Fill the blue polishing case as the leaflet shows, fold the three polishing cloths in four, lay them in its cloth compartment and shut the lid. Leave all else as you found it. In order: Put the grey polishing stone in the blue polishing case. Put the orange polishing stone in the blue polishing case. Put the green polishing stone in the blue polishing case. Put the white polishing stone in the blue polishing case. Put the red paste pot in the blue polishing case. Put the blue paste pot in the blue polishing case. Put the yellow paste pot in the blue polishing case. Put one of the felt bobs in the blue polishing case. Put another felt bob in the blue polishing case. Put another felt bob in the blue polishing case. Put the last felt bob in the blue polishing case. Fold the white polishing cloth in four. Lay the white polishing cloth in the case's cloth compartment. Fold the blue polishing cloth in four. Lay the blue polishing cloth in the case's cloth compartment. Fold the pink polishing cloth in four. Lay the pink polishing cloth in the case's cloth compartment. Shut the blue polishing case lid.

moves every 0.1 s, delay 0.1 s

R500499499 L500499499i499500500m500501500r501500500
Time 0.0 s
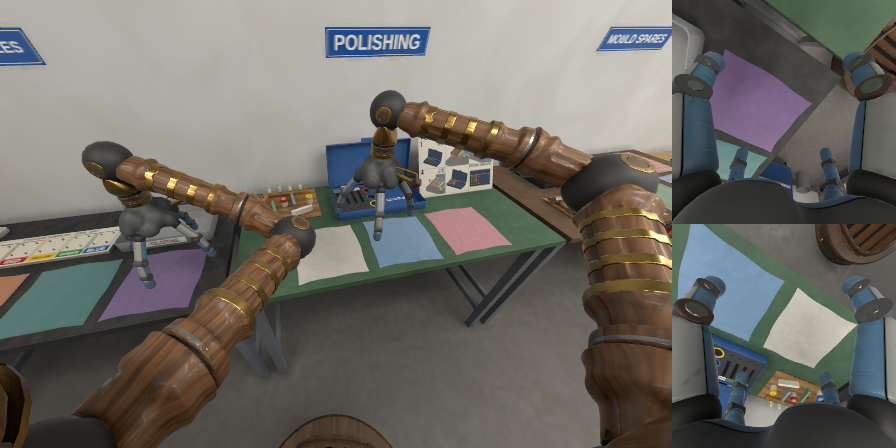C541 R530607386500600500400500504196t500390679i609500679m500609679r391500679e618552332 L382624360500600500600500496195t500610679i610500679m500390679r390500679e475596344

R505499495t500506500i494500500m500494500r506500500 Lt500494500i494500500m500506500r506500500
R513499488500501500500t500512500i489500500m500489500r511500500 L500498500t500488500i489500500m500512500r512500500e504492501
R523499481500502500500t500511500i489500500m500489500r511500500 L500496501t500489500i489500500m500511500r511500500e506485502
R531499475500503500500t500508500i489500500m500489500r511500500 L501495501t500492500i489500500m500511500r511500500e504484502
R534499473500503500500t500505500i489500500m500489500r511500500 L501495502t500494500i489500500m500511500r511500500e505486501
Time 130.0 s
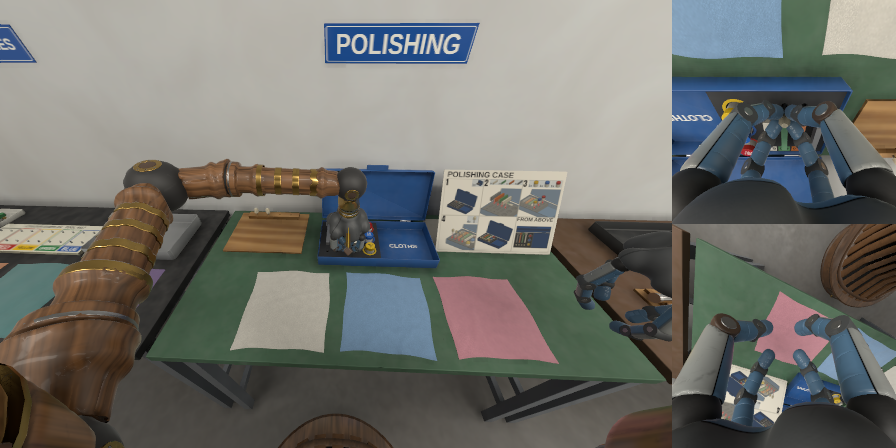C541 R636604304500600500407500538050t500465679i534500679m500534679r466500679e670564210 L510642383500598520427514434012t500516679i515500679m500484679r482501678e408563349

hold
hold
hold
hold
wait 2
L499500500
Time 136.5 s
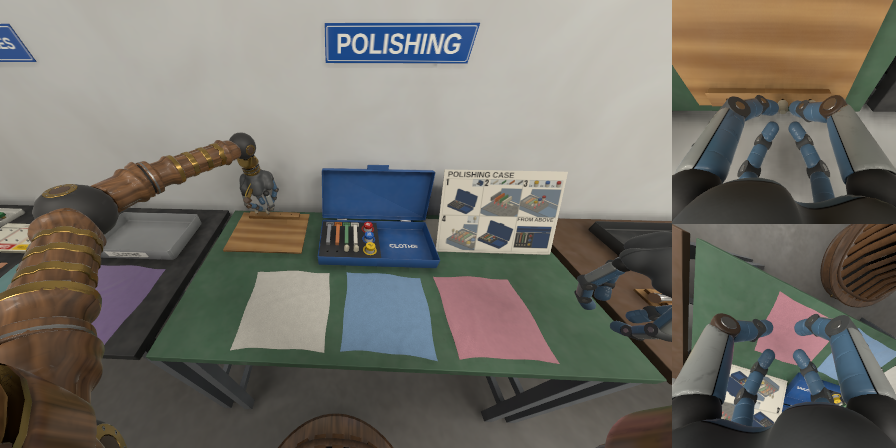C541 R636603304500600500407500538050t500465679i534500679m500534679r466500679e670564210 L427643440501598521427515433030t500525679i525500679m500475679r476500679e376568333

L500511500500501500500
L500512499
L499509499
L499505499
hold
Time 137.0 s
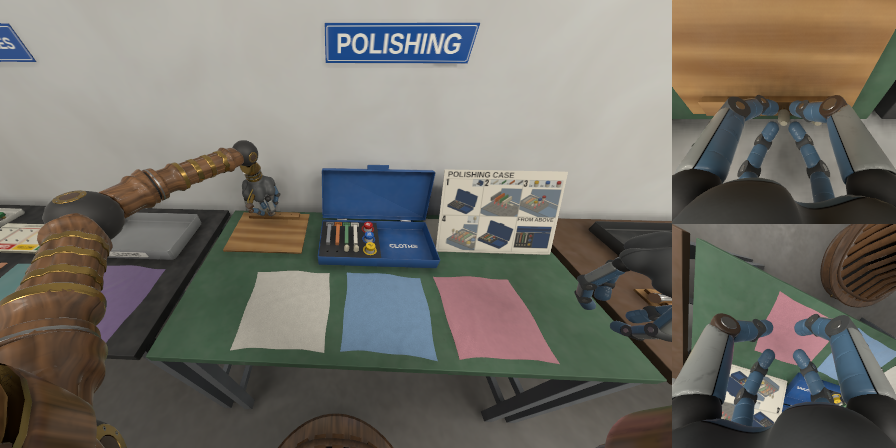C541 R636603304500600500407500538050t500465679i534500679m500534679r466500679e670564210 L427648440501598521426515434030t500525679i525500679m500475679r476500679e377572334

hold
hold
Lt500495500i494500500m500506500r506500500
hold
Lt500495500i494500500m500506500r506500500
Lt500495500i494500499m500506499r507500499
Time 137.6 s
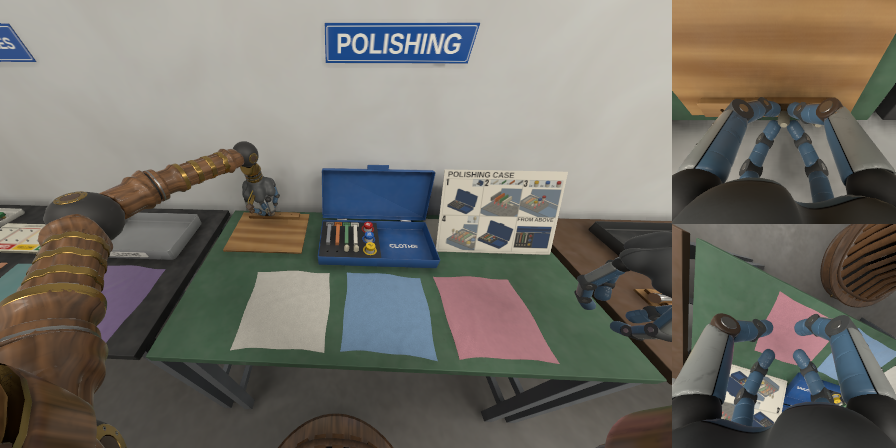C541 R636603304500600500407500538050t500465679i534500679m500534679r466500679e670564210 L427648440501598521426515434018t500519679i519500679m500481679r482500680e377572334

Lt500495500i494500499m500506499r507500499
Lt500495499i499500499m500504499r502500499
Lt500497498i494500497m500506497r506500497
Lt500494496i489500494m500511494r511500494
Lt500491494i485500491m500515491r515500491
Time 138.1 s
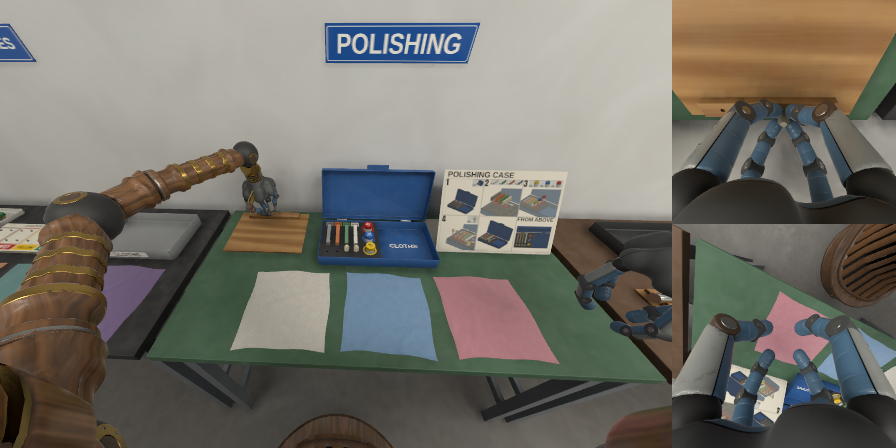C541 R636603304500600500407500538050t500465679i534500679m500534679r466500679e670564210 L427648440501598521426515434013t500517679i517500679m500484679r484500679e377572334

Li486499492m500514492
hold
Lm499513493r513500493
hold
hold
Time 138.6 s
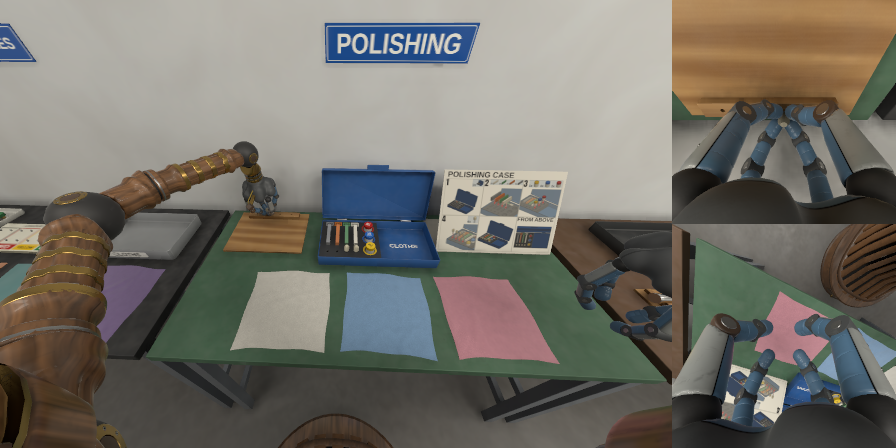C541 R636603304500600500407500538050t500465679i534500679m500534679r466500679e670564210 L427648440501598521426515434012t500516678i516500679m500484679r485500679e377572334

L499497499
L499494499
L500491499e502494501
L500490499e502493501
L499488499e503493503
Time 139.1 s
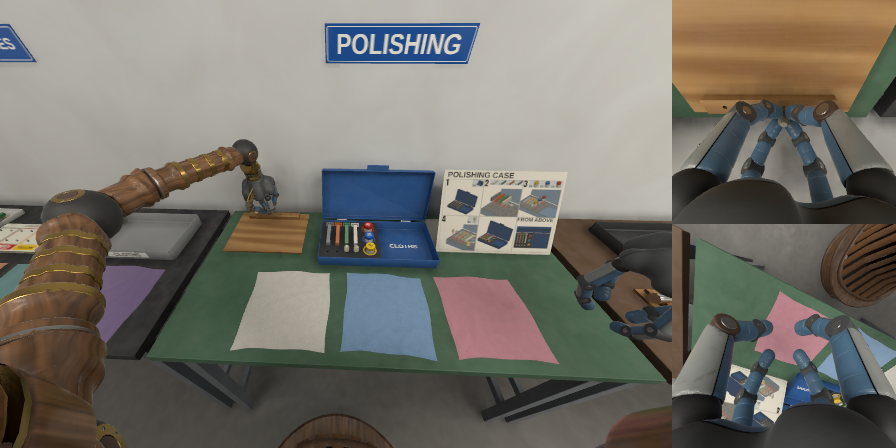C541 R636604304500600500407500538050t500465679i534500679m500534679r466500679e670564210 L427645440501598521426515434012t500516678i516500679m500484679r485500679e377570334

L499486499
L499482499
L500479498
L504475493
L510474486
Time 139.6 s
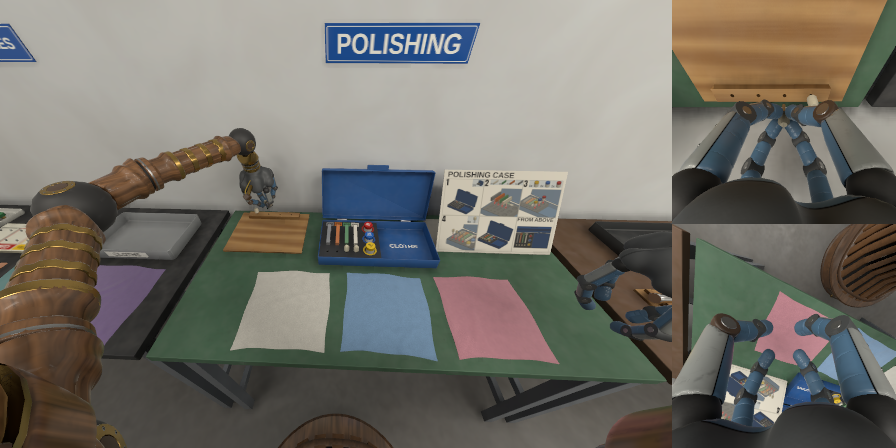C541 R636603304500600500407500538050t500465679i534500679m500534679r466500679e670564210 L429633438501598521426515434012t500516678i516500679m500484679r485500679e376565333

L518483479e497488497
L524494473e496492496
L526500471e497498498
L526500471e498500499
L526499471e499499499
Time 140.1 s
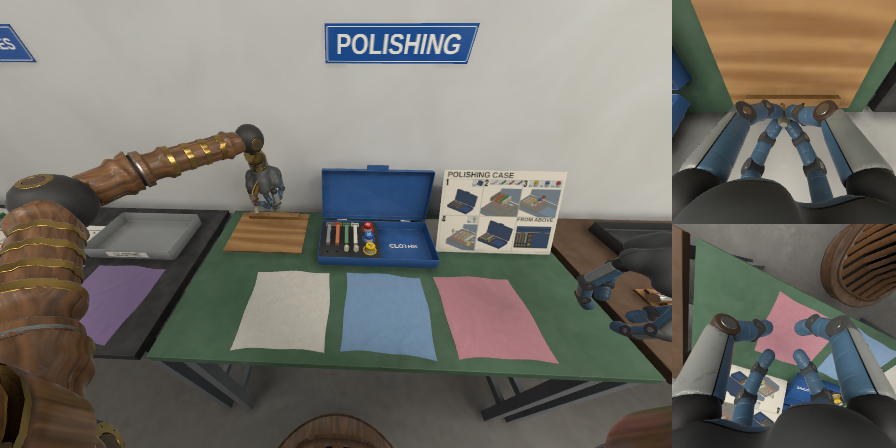C541 R636604304500600500407500538050t500465679i534500679m500534679r466500679e670564210 L441631426500598522426515434012t500516678i516500679m500484679r485500679e373561331

L526500470e501497500
L526499470
L527498471
L528499473
L530500476e511497508
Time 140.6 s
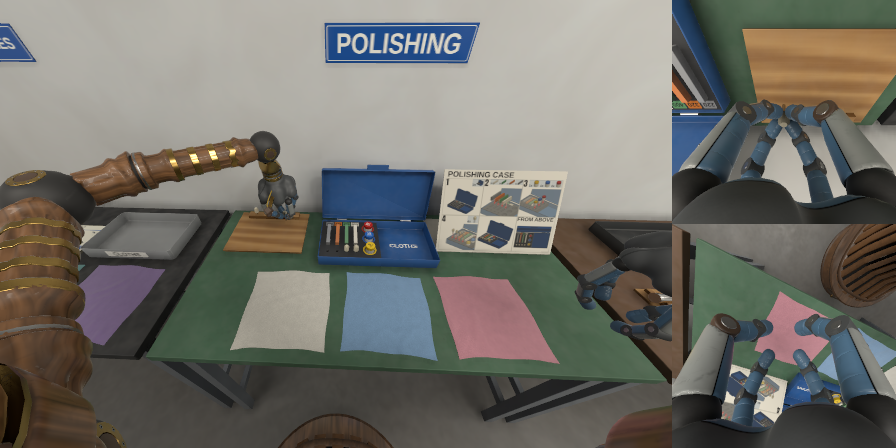C541 R636603304500600500407500538050t500465679i534500679m500534679r466500679e670564210 L456630410500598522427515434012t500516678i516500679m500484679r485500679e373559331

L532500478
L533499480
L533499480
L533499480e519498512
L533499480e520497512
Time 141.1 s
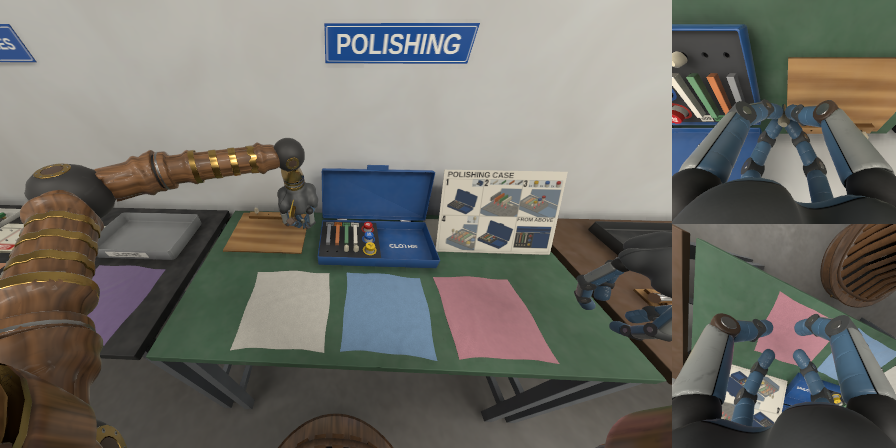C541 R636603304500600500407500538050t500465679i534500679m500534679r466500679e670564210 L477630398500598521427515434012t500516678i516500679m500484679r485500679e382557336

L533499479e520500512
L533499480e521500512
L533499480e523498512
L533499480e524500512
L531501481e525503512
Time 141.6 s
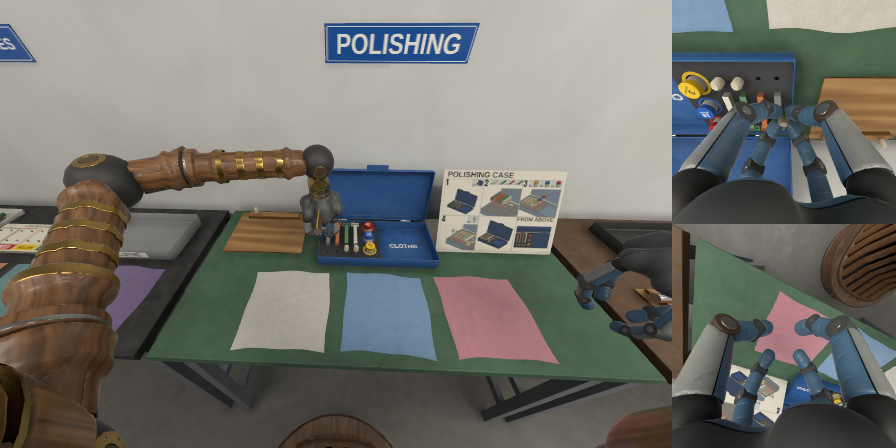C541 R636604304500600500407500538050t500465679i534500679m500534679r466500679e670564210 L494630388501598521427515434012t500516678i516500679m500484679r485500679e394556343

L523510485e519505509
L514519490
L506520494
L501515497
L499508499
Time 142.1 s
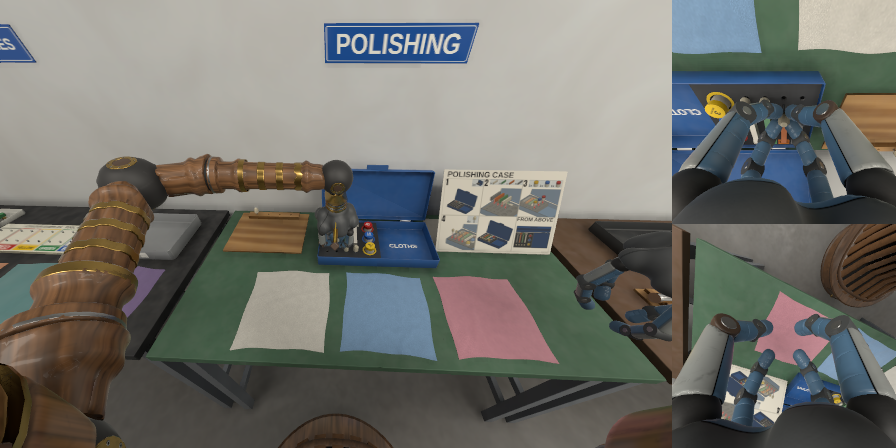C541 R636603304500600500407500538050t500465679i534500679m500534679r466500679e670564210 L501639383500598521426515434012t500516678i516500679m500484679r485500679e399561346

hold
hold
hold
L499500499
L499502498
L499503498
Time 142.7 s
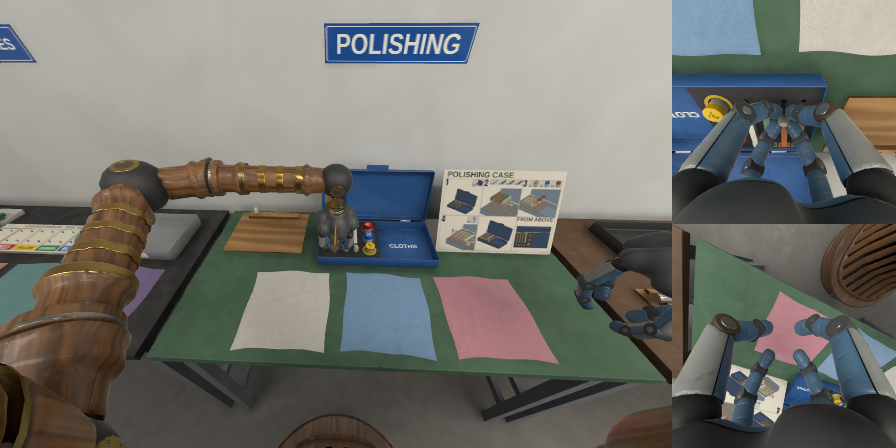C541 R636604304500600500407500538050t500465679i534500679m500534679r466500679e670564210 L502640383501598521426515434012t500516678i516500679m500484679r485500679e399561346

L499503498
L499503499
L499503499
L499503499
L499503499
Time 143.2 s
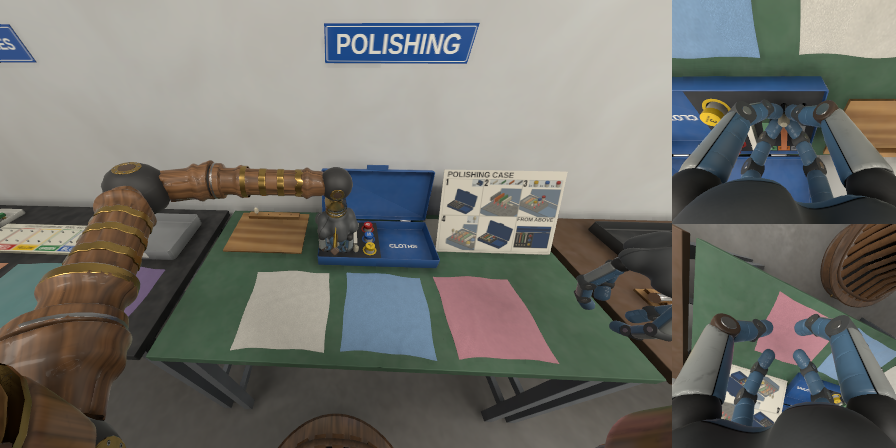C541 R636604304500600500407500538050t500465679i534500679m500534679r466500679e670564210 L501642383501598521426515434012t500516678i516500679m500484679r485500679e399563346

L499504499
L499503499
L499503499
L499503499
L499503499
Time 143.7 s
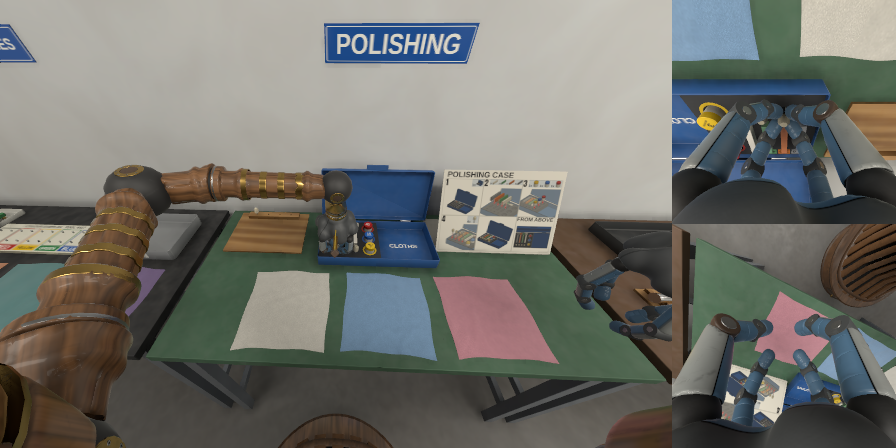C541 R636604304500600500407500538050t500465679i534500679m500534679r466500679e670564210 L501644383501598521426515434012t500516678i516500679m500484679r485500679e399564346

L499503499i487500493m500513492r513501493
L499503499e503498501
Le503499501
hold
hold
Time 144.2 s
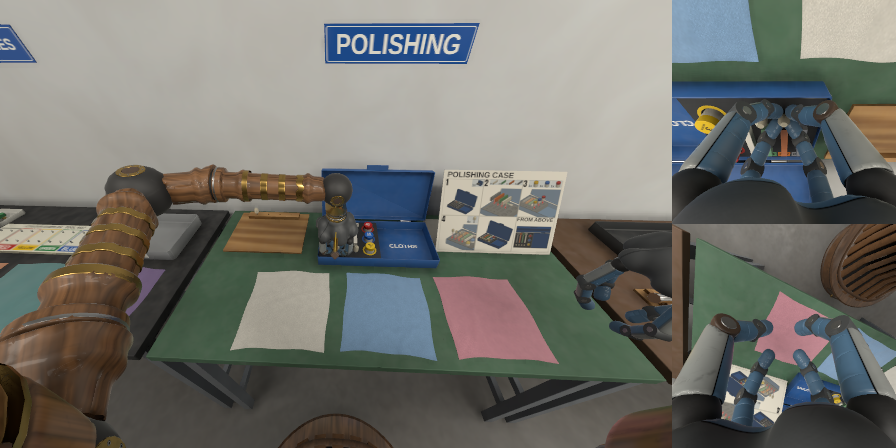C541 R636604304500600500407500538050t500465679i534500679m500534679r466500679e670564210 L502646383501598521426515434012t500516678i516501679m500484678r485500679e400564346

Lt500494497i490500495m500510495r510500495
Lt500498499i497500499m500503499r503500499
Lt500501500i501500500m500499500r499500500
Lt500501500i501500500r499500500
Lt500502499i502500499m500498499r498500499
Lt500502499i502500499m500498499r498500499
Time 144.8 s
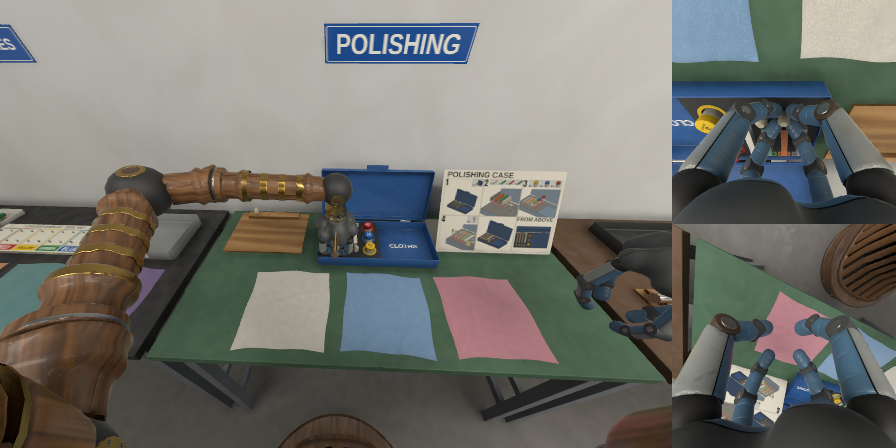C541 R636604304500600500407500538050t500465679i534500679m500534679r466500679e670564210 L501646383501598521426515434017t500518678i518501679m500482679r482500679e400564346

Lt500504500i504500500m500496500r496500500
Lt500503500r497500500
Lr496500500
Lt500501500m500498500
Lt500501501m500499500
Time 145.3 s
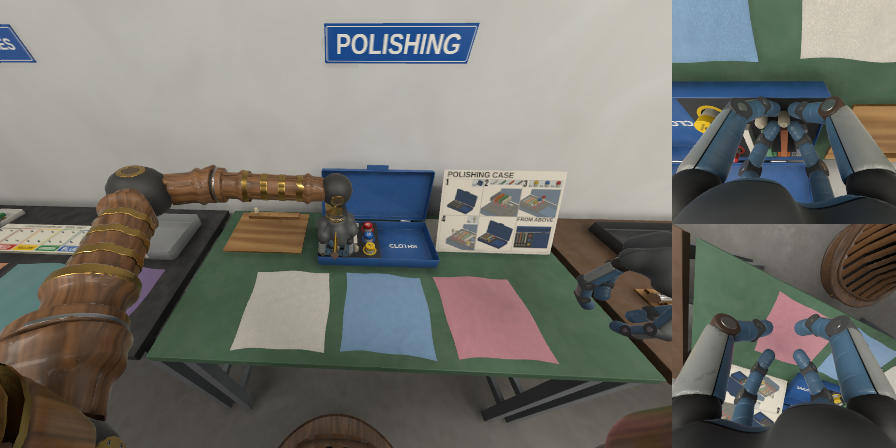C541 R636604304500600500407500538050t500465679i534500679m500534679r466500679e670564210 L501646383501598521426515434024t500522678i522501679m500478678r478500678e400564346

Li501499500
hold
L499497499
L499489499
L498479500
L491472503e495484497
L482471506t500502500i502500500m500497500r498500500e486484493
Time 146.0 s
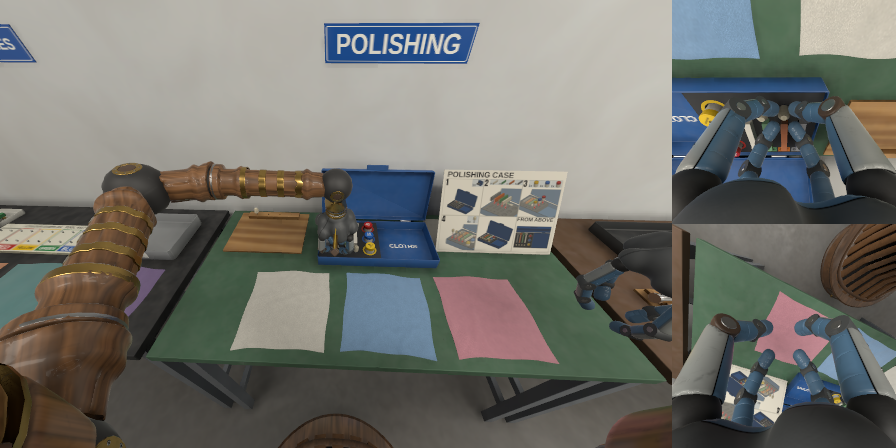C541 R636604304500600500407500538050t500465679i534500679m500534679r466500679e670564210 L501640383501598521426515434026t500523679i523500679m500478678r477500678e398560345

L470481510e477491489
L461494513e473500487
L458500515e473501486
L458500516e473501485
L459499515e475501485
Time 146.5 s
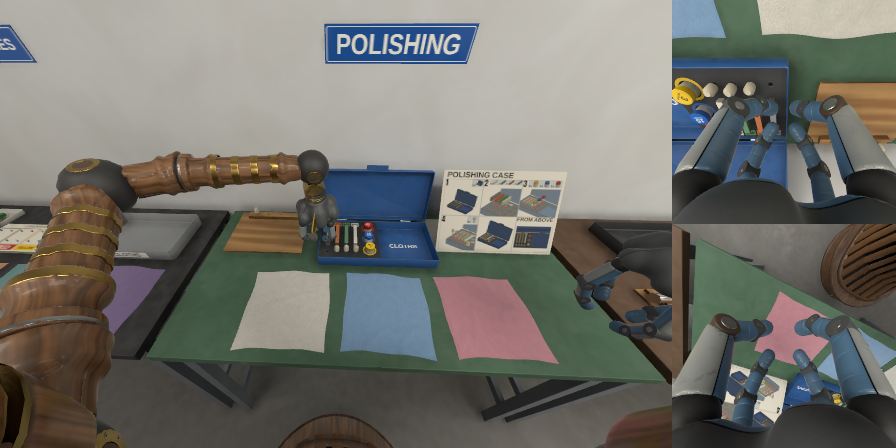C541 R636603304500600500407500538050t500465679i534500679m500534679r466500679e670564210 L480633392501598521426515434030t500525679i525500679m500475678r475500679e383558337

L459499514e476503485
L459500515e478502485
L458500515e478502484
L458500515500499500500e480504485
L459499515e481503485
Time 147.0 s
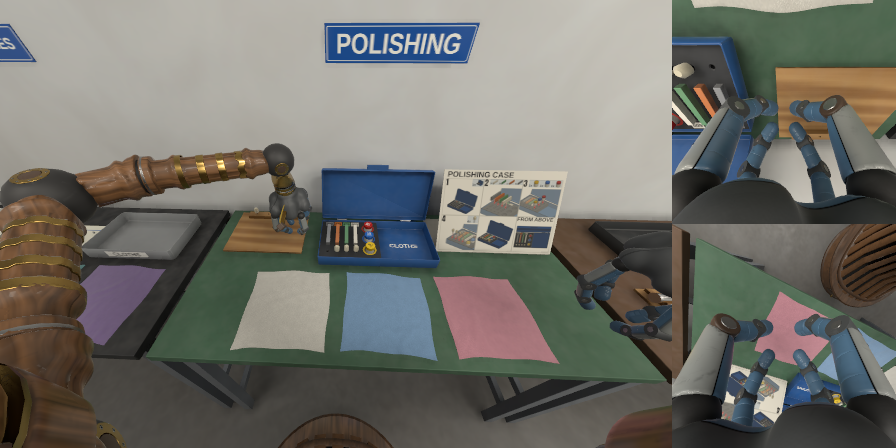C541 R636603304500600500407500538050t500465679i534500679m500534679r466500679e670564210 L458633400501598521427515434030t500525679i525500679m500475678r475500679e370559328

L459499515e485501487
L459500515e485503487
L459500516e488503489
L460500518e490504491
L465500524e497506498
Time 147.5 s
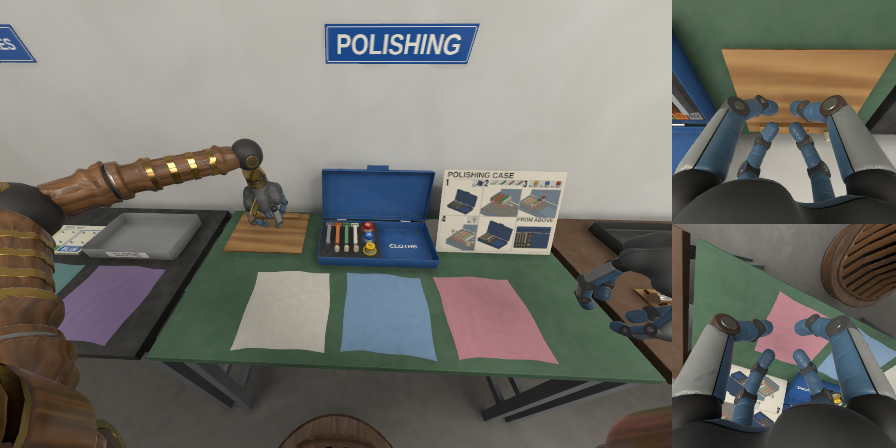C541 R636603304500600500407500538050t500465679i534500679m500534679r466500679e670564210 L438633409501598520427515433030t500525679i525500679m500475678r475500679e362560321

L471500530e503504503
L475502534e510504510
L477501536e513506513
L477501536e514504513
L477503535
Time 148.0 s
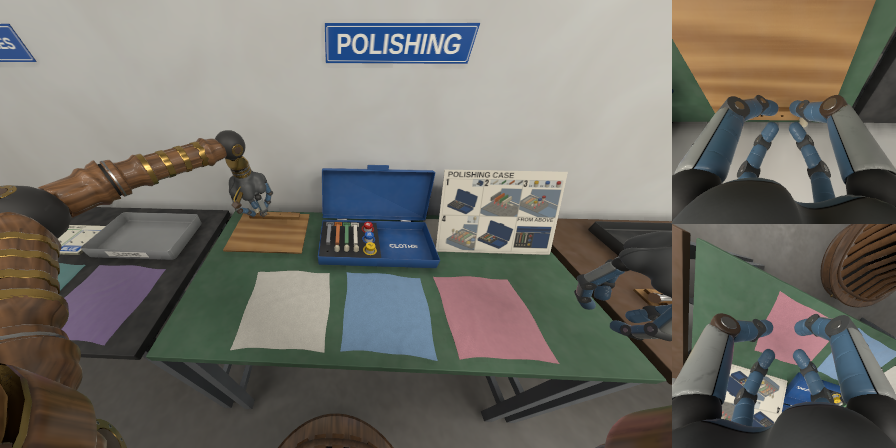C541 R636604304500600500407500538050t500465679i534500679m500534679r466500679e670564210 L423634427501598520427514433030t500525679i525500679m500475678r475500679e366563325

L479504531
L483507526
L490511515
L496514505
L500509500
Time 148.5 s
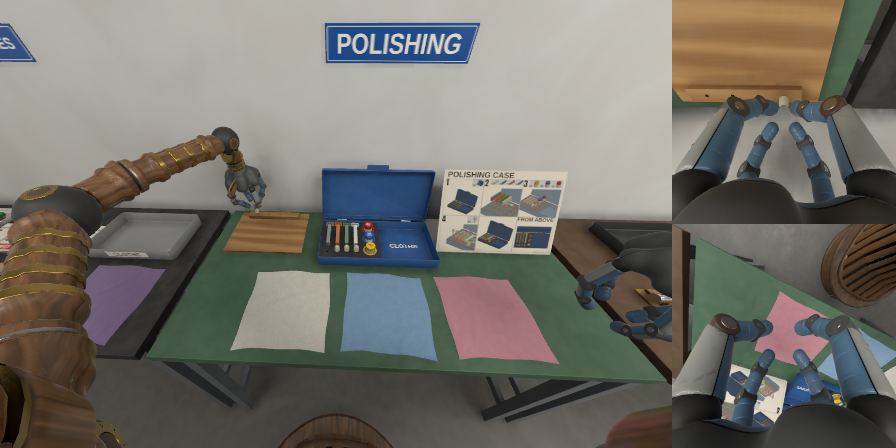C541 R636603304500600500407500538050t500465679i534500679m500534679r466500679e670564210 L414639440501598520427514433030t500525679i525500679m500475678r475500679e372568330

hold
hold
hold
L499503499e502499501
L499506499
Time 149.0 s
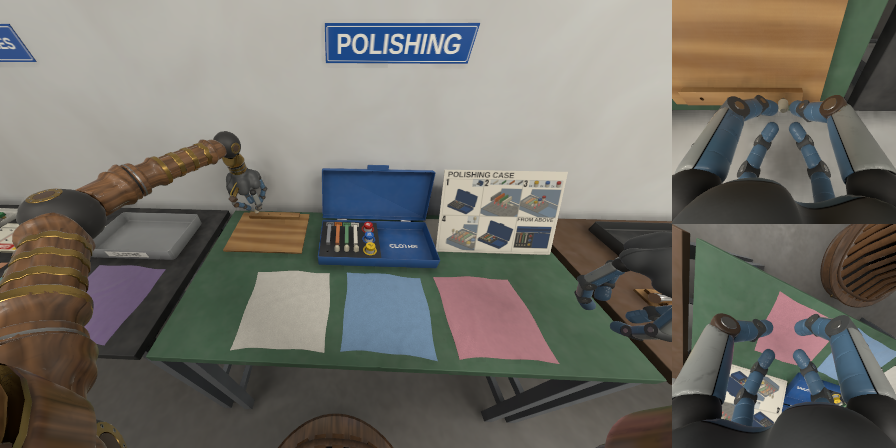C541 R636603304500600500407500538050t500465679i534500679m500534679r466500679e670564210 L414641441501598521427515433030t500525679i525500679m500475678r475500679e372568330

L500508499
L500510499
L500511499
L500511499
L500508499
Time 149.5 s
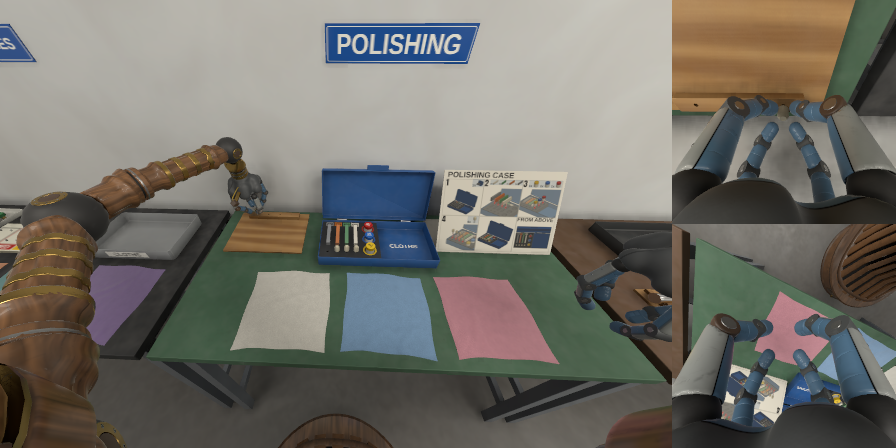C541 R636604304500600500407500538050t500465679i534500679m500534679r466500679e670564210 L414646441501598521427515433030t500525679i525500679m500475678r475500679e372571330

L499505499
hold
hold
hold
Lt500495500i495500500m500504500r504500500
hold
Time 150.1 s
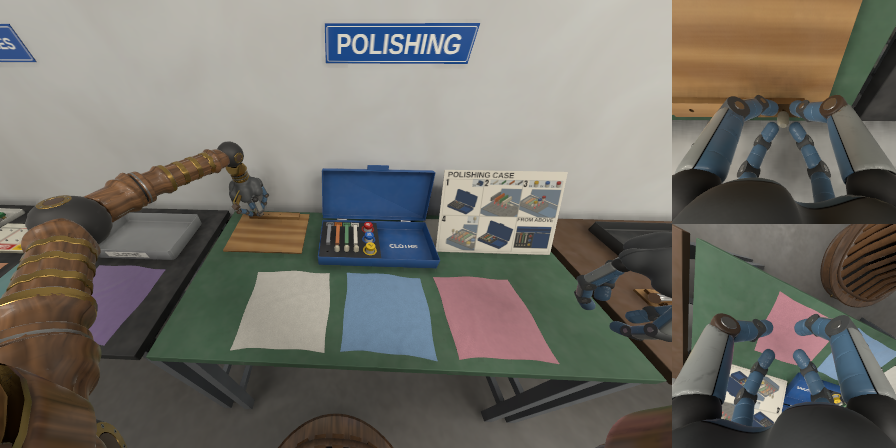C541 R636604304500600500407500538050t500465679i534500679m500534679r466500679e670564210 L414648441501598521427515433029t500524679i524500679m500476678r476500679e372572330

Lt500495500i495500500m500504500r504500500
Lt500495500i495500500m500504500r505500500
Lt500495500i495500500m500504500r505500500
Lt500495500i494500500m500505500r505500500
Li497500500m500505500r505500500
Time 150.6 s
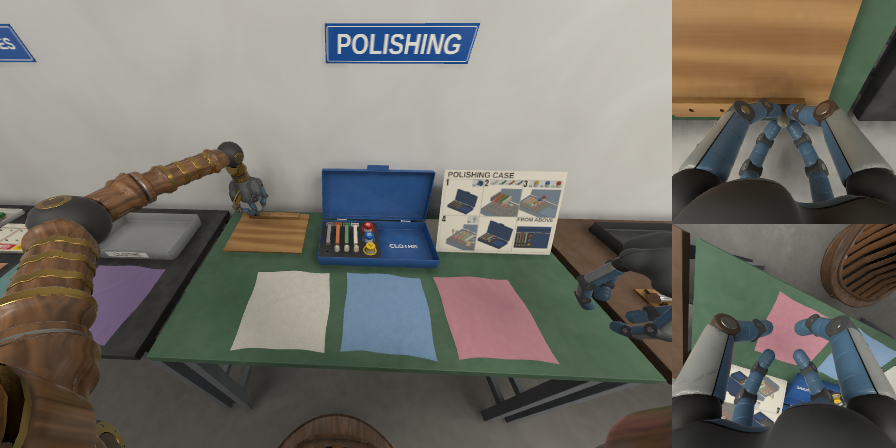C541 R636604304500600500407500538050t500465679i534500679m500534679r466500679e670564210 L414648441501598521427515433016t500516679i518500680m500481679r482500679e372572330

Lt500497497i495500496m500504497r505500497
L500500499t500493495i490500493m500509494r510500494
Lt500490494i485500491m500513492r513500491
Lt500491495i487500493r512500493
hold
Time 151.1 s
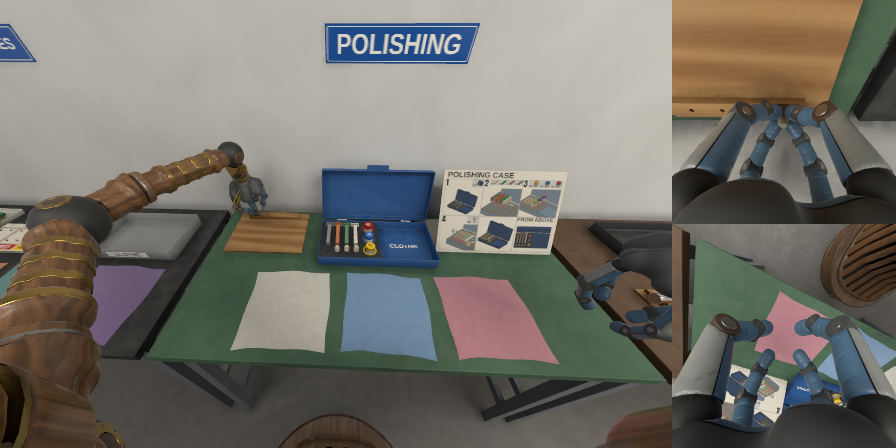C541 R636604304500600500407500538050t500465679i534500679m500534679r466500679e670564210 L414649441501598521427515433013t500515678i516500678m500482678r484500678e372572330

hold
L499497499
L499494499
L499491499
L499489499
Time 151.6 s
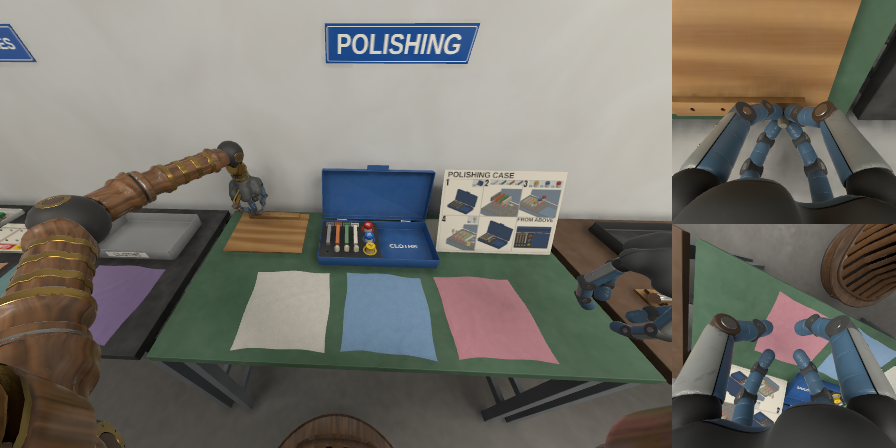C541 R636604304500600500407500538050t500465679i534500679m500534679r466500679e670564210 L414647441501598521427515433013t500515678i516500678m500483678r484500678e372571330

L500488499
L500486499e501492501
L499483498e501489500
L500479498e502489501
L504475494e500489499
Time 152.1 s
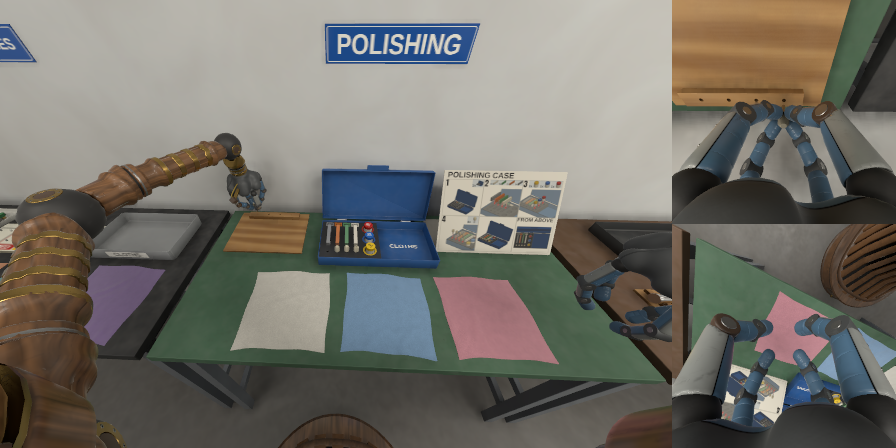C541 R636604304500600500407500538050t500465679i534500679m500534679r466500679e670564210 L414638440501598521427515433013t500515678i516500678m500483678r484500678e372566330

L510474488e499487499
L516484480e495490495
L522493474e494495495
L525499472e495498496
L525499472e495497495
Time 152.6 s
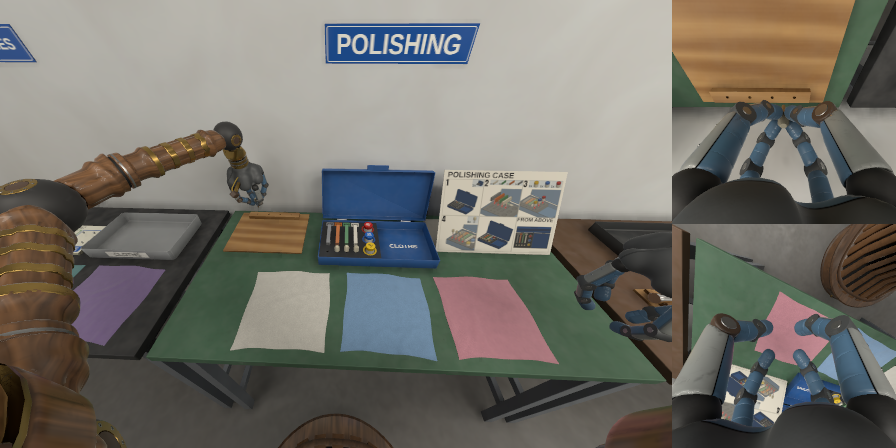C541 R636604304500600500407500538050t500465679i534500679m500534679r466500679e670564210 L423631431500598521427515433013t500515678i516500678m500483678r484500678e368561327

L524499472
L525499471
L525499472
L524500472e500498500
L526499473e503495502
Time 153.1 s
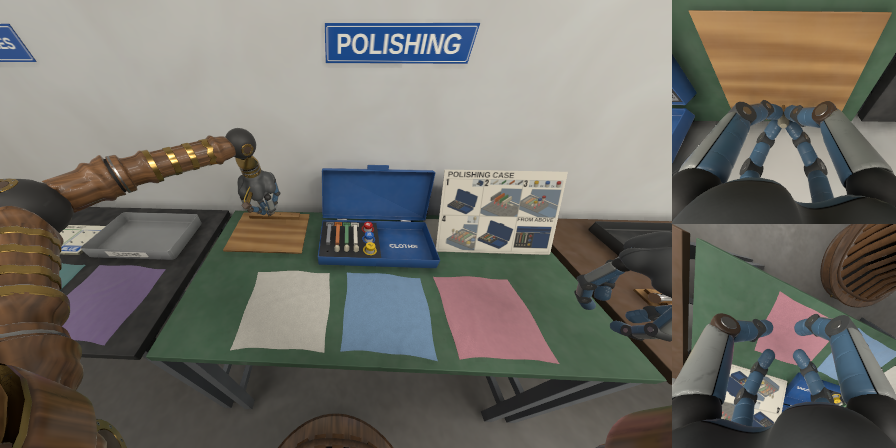C541 R636603304500600500407500538050t500465679i534500679m500534679r466500679e670564210 L437631416500598521427515433013t500515678i516500678m500483678r484500678e366559324

L528499475e505497504
L530500478e509500508
L531499481e510499509
L532500481e513499511
L532500481e515499512
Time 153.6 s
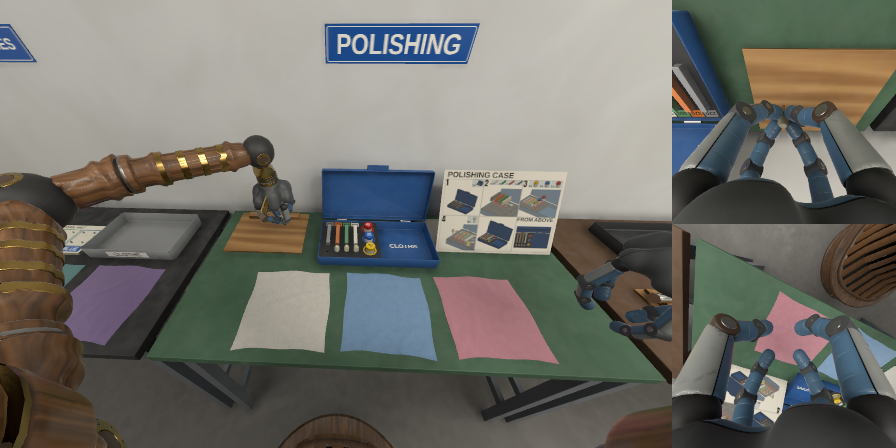C541 R636604304500600500407500538050t500465679i534500679m500534679r466500679e670564210 L456631403501598521427515433013t500515678i516500678m500483678r484500678e370557328

L532499481e517499513
L532498482e516498512
L532499482
L532500481
L532499481
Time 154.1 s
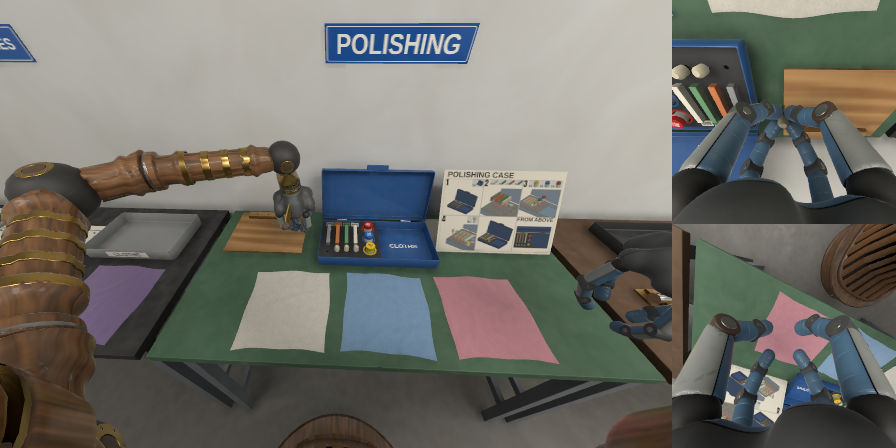C541 R636604304500600500407500538050t500465679i534500679m500534679r466500679e670564210 L474631393500598521427515433013t500515678i516500678m500483678r484500678e379556335

L532499481e521498513
L532500482e522498513
L530502482e523502513
L522511486e517506510
L512519492
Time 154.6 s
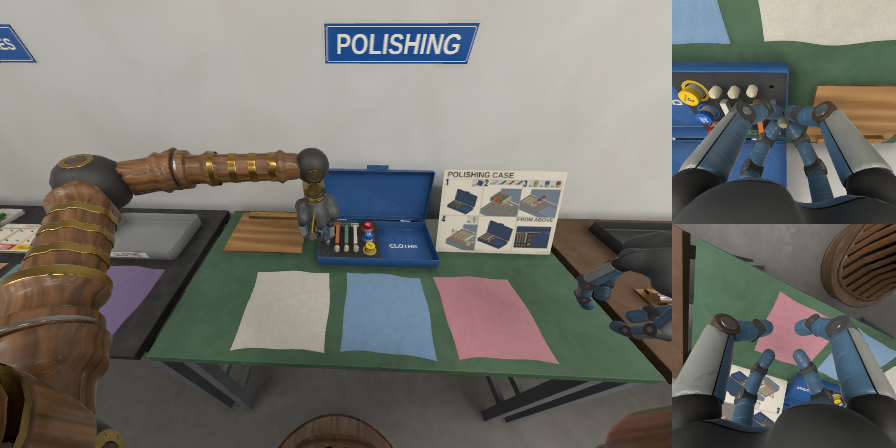C541 R636604304500600500407500538050t500465679i534500679m500534679r466500679e670564210 L491633384500598521427515433013t500515678i516500678m501483678r484500678e390556341

L504520496500501499500
L501515498
L499508499
hold
hold
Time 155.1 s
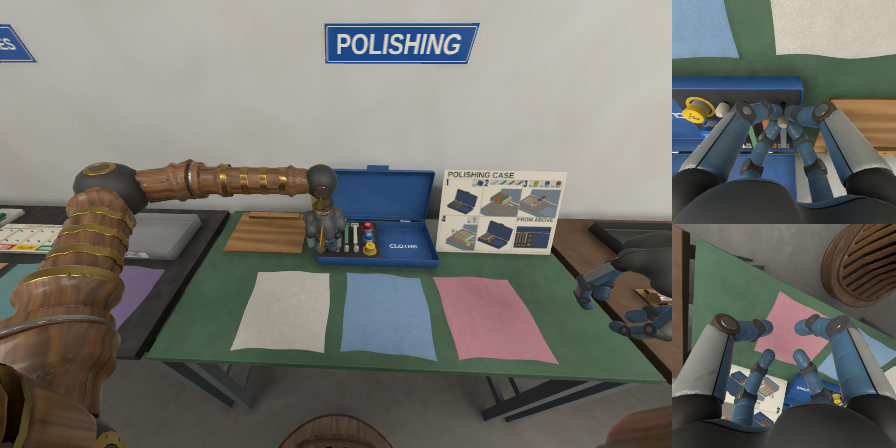C541 R636604304500600500407500538050t500465679i534500679m500534679r466500679e670564210 L493640383501598521427515434013t500515678i516500678m500483678r484500678e391561342

hold
hold
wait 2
L498499499
hold
hold
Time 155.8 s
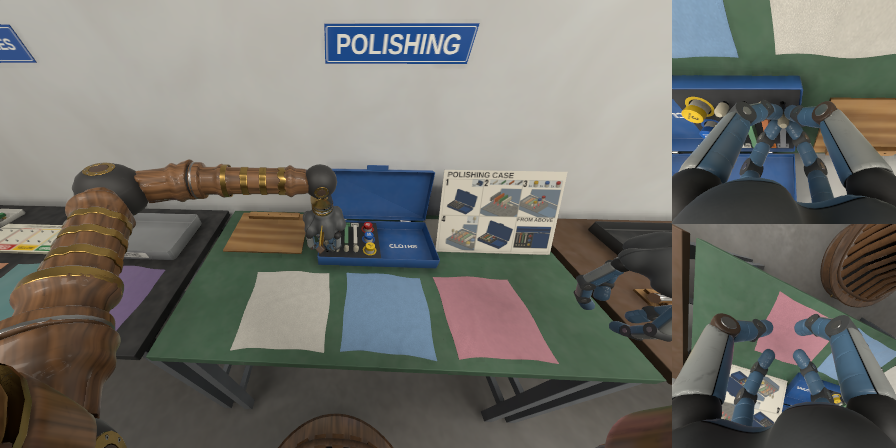C541 R636604304500600500407500538050t500465679i534500679m500534679r466500679e670564210 L492640383501598521427515434013t500515678i516500678m501483678r484500678e391561342

hold
L500500499
L500502500
L500503500
L500504500
L499504500
L499503499
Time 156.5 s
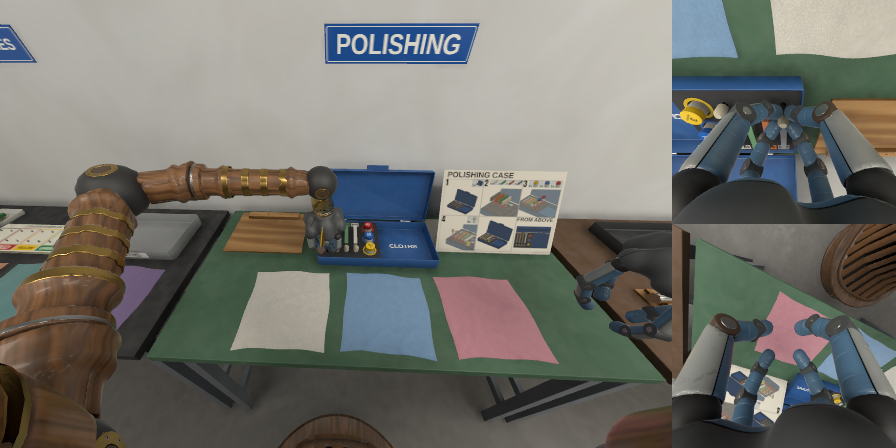C541 R636604304500600500407500538050t500465679i534500679m500534679r466500679e670564210 L493642384501598521426515434013t500515678i516500678m501483678r484500678e391562342

L499503499
L499504499
L499504499
L499503499
L499503499
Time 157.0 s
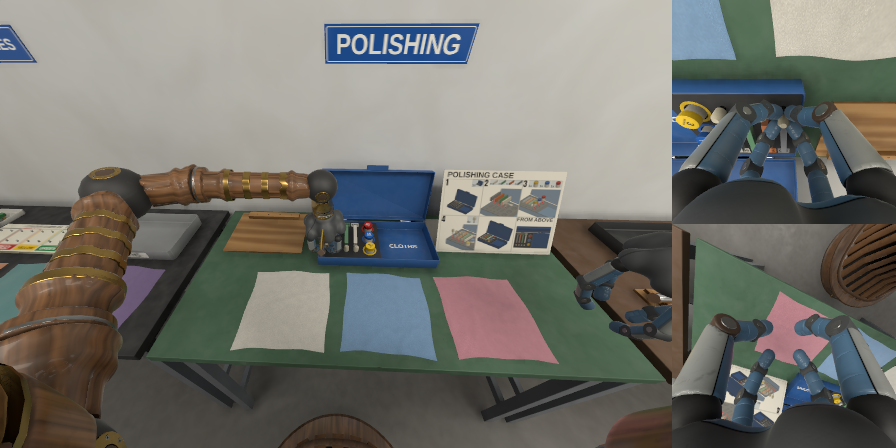C541 R636604304500600500407500538050t500465679i534500679m500534679r466500679e670564210 L493644383501598521427515434013t500515678i516500678m501483678r484500678e391564342

L499503499e502499501
L499503500
L499503500
L499503499
hold
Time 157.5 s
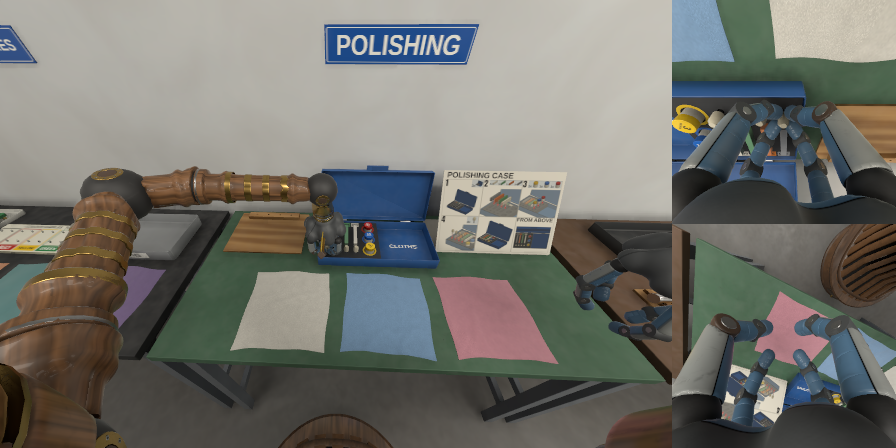C541 R636604304500600500407500538050t500465679i534500679m500534679r466500679e670564210 L493646384501598521427515434012t500515678i516500678m500483678r484500678e391564343

Lt501493496i487501493m499513493
hold
hold
Lt500496498i493500497m500506497r506500497
Lt500499500i500499500m500499500r500499500
Lt500501500i501500500r499500500
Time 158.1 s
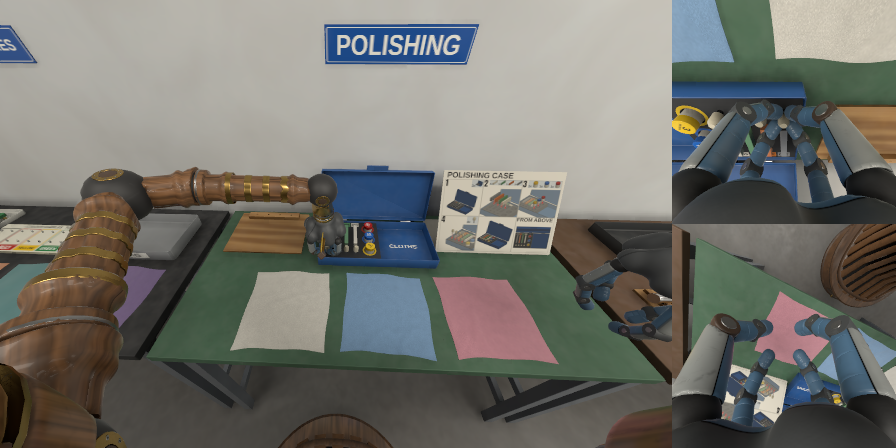C541 R636604304500600500407500538050t500465679i534500679m500534679r466500679e670564210 L493646384501598521427515434013t500515678i516500679m500482678r483500678e391564343

Lt500502500i502500500m500499500r499500500
Lt500502500i502500500m500499500r498500500
Lt500503500i503500500m500497500r497500500
Lt500503500i504500500m500496500r496500500
Lt500504500m500498500r498500500
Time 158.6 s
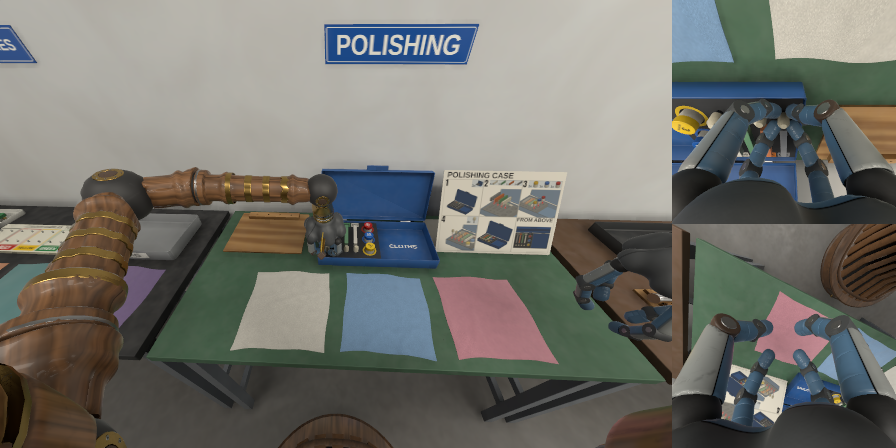C541 R636604304500600500407500538050t500465679i534500679m500534679r466500679e670564210 L493646383501598521427515434020t500518678i519500679m500479678r480500678e391564342

Lm500501500
Lm500501500
Lt500502500
hold
Lt500501500
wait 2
L499488499t500499500
